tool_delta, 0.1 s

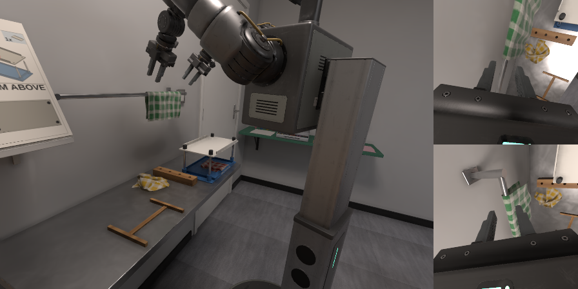R -148 -5 1130, -59 80 12, 73 59 -33, 37. L -257 -10 911, -40 86 33, 79 50 -36, 37. Base. Camera 487, 2 28 96, 100 -7 0

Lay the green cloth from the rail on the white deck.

R500503509508501499500 L500500509 B500500500
